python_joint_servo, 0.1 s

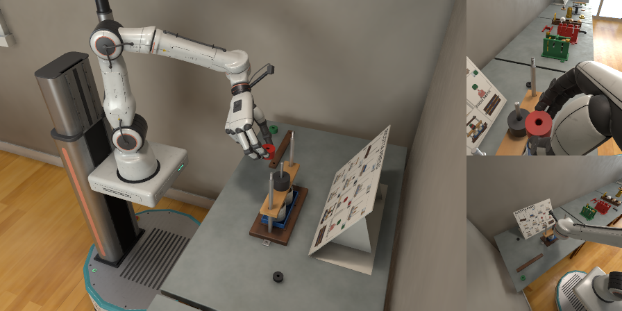R joints -24 -5 116 -74 82 122, 578 29 243, 53 -1 -85, -3 -100 0, 39, tips 20 35 176, 33 95 178, 9 94 177, -15 60 80, -31 60 72. Torso joints 417. Base. Camera 914 -966 1055, -32 71 -62, 92 38 -4
arm.servo_j([-0.422, -0.095, 2.028, -1.294, 1.434, 2.130])
arm.gripper.move(0.039)
arm.move_thumb(0.020, 0.035, 0.176)
arm.move_index(0.033, 0.095, 0.178)
arm.move_middle(0.009, 0.094, 0.177)
arm.move_ring(-0.015, 0.060, 0.080)
arm.move_little(-0.031, 0.060, 0.072)
torso.move(0.417)
base.move(0.000, 0.000, 0.000)

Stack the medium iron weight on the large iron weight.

arm.servo_j([-0.344, -0.092, 1.956, -1.274, 1.357, 2.024])
arm.gripper.move(0.024)
arm.move_thumb(0.023, 0.059, 0.170)
arm.move_index(0.032, 0.082, 0.174)
arm.move_middle(0.008, 0.085, 0.174)
arm.move_ring(-0.015, 0.061, 0.079)
